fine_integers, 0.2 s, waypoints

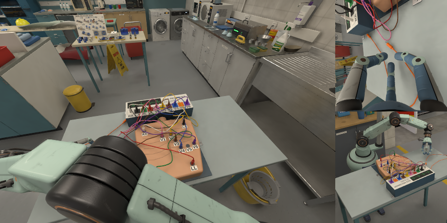R 388 451 80, 51 -48 -72, -52 49 -70, 20, tips 0 -18 147, 15 9 146, -16 9 147. Base. Head -13 46. Camera 56 192 587, 68 -16 -72, -22 -97 0
38762,45094,7994,-10551,24410,-9937,1951,0,-1765,14654,1530,878,14613,-1572,874,14690,0,0,0,-2245,7988

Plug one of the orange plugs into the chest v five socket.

40882,43584,7298,-10691,24344,-10010,1947,0,-1816,14617,1555,904,14627,-1580,866,14696,-2,-3,0,-2234,7992
